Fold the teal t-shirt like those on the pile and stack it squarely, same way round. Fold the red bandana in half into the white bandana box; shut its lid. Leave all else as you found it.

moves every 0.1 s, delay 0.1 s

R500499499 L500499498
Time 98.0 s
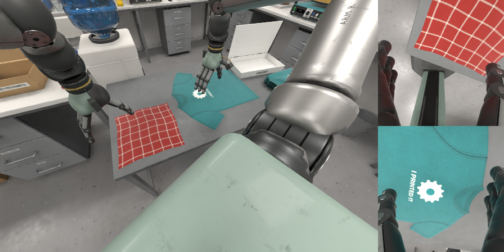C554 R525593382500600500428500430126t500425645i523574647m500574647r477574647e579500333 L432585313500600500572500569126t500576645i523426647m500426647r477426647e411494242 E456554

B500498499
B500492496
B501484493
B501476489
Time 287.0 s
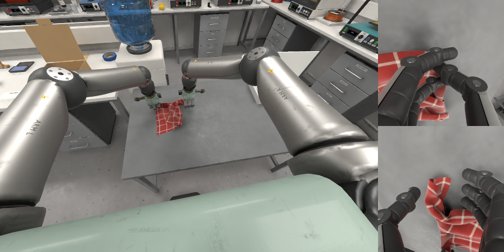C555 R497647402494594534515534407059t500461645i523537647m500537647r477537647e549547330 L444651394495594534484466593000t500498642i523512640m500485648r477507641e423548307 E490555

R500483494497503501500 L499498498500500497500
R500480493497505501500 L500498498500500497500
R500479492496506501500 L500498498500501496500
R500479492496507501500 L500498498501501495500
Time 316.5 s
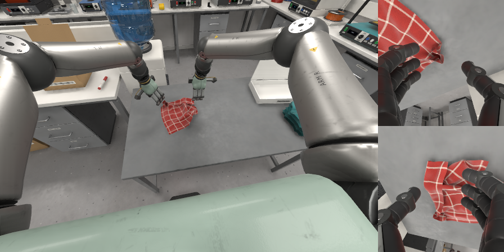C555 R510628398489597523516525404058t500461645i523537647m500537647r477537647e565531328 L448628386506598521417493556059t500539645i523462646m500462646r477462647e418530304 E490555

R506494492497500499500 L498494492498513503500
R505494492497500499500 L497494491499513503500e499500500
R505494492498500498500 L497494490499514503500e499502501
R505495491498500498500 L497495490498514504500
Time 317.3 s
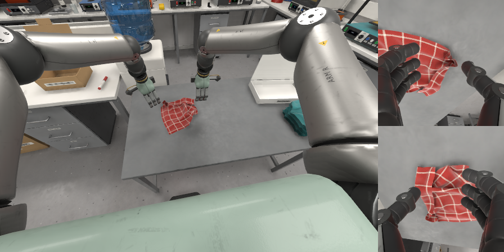C555 R514624392494599515516516403058t500461645i523537647m500537647r477537647e566528327 L446624380503599514449489585059t500539645i523462646m500462646r477462647e417527303 E490555

R506496491497500497500 L498496490498517504500
R506496489496500498500 L498496489497517504500e504500501
R507496489496500498500 L498496489497517505500e504501501
R506497492497500498500 L498497491498514504500e505499501
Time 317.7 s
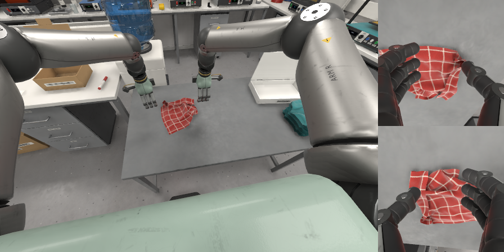C555 R517623388497599510517511402058t500461645i523537647m500537647r477537647e567526327 L445623376500600510474491596059t500539645i523462646m500462646r477462647e417525302 E490555

hold
hold
L500500499500500500500
hold
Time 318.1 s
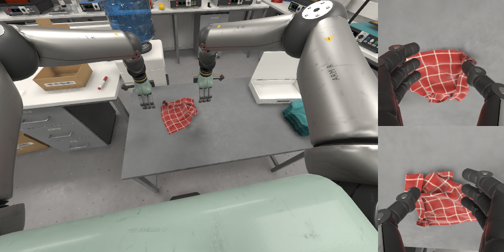C555 R519622387499600508517509402058t500461645i523537647m500537647r477537647e566526327 L444622374498600509483491598059t500539645i523462646m500462646r477462647e418524302 E490555

R500501499t500502500i500499500m500499500r500499500 L503499497500499500500t500499500r500501500
R500504499499500499500t500505500i500497500m500497500r500497500 L508499493499497500500t500495500i500502500m500502500r500503500
R499507500498500497500t500502500i500499500m500499500r500499500 L514501489498496499500t500499500i500501500m500501500r500502500
R499509501498500497500i500499500r500499500 L517503487498496499500t500497500i500502500m500502500
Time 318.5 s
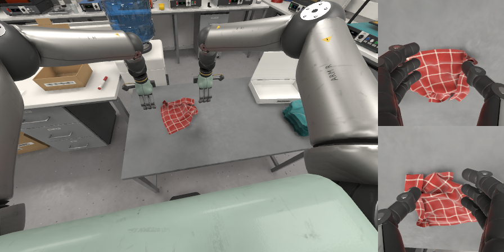C555 R518624387500600507517507402055t500463645i523536647m500536647r477536647e563527328 L447623373498600507481492598056t500537645i523463646m500463646r477464647e419524302 E490555

R499511502498500497500t500499500 L517505487498495499500t500501500i500501500m500501500
R500512502498500496500 L519507486498494499500
R499513502498500496500 L520510485497494500500t500501500
R498514503498500496500 L520512485497495500500
